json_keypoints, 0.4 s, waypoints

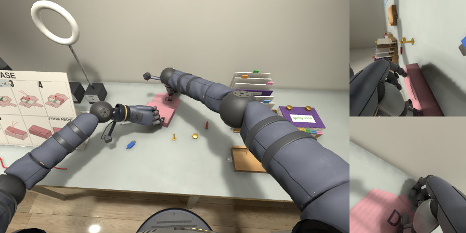R 709 -4 797, -5 1 -100, 97 -24 -5, 22, tips 16 21 106, 17 72 107, 6 44 75, -10 40 66, -21 39 59. L 544 79 845, 68 -31 -66, 40 91 -1, 51, tips 11 -2 125, 14 -92 125, 6 -43 73, -10 -41 65, -22 -39 59. Base. Camera 123 -1 1410, 59 -2 -81, -3 -100 0
{"right": {"points": [714.8, -5.3, 916.8, 688.8, 1.1, 798.0, 729.1, -8.9, 796.0], "thumb": [16.2, 21.1, 106.2], "index": [16.8, 71.8, 107.4], "middle": [6.2, 43.6, 74.6], "ring": [-9.7, 40.1, 66.5], "little": [-20.7, 39.1, 59.4]}, "left": {"points": [461.7, 116.6, 923.7, 558.2, 111.8, 844.1, 529.6, 47.0, 844.9], "thumb": [11.5, -1.9, 124.9], "index": [13.5, -92.0, 125.3], "middle": [6.2, -43.5, 72.8], "ring": [-9.9, -40.8, 64.6], "little": [-21.6, -39.4, 58.5]}, "base": [0.0, 0.0, 0.000]}

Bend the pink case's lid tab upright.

{"right": {"points": [709.1, -2.0, 914.8, 682.4, 4.9, 796.2, 723.1, -5.2, 793.9], "thumb": [16.1, 20.8, 106.9], "index": [16.0, 72.2, 107.4], "middle": [6.5, 43.5, 73.1], "ring": [-9.7, 40.3, 66.1], "little": [-21.4, 39.4, 59.3]}, "left": {"points": [462.0, 116.6, 920.9, 557.8, 112.6, 840.3, 528.9, 47.1, 841.1], "thumb": [15.4, -0.4, 125.0], "index": [14.7, -92.8, 125.3], "middle": [6.3, -43.5, 72.2], "ring": [-9.9, -40.8, 64.3], "little": [-21.4, -39.5, 58.6]}, "base": [0.0, 0.0, 0.001]}
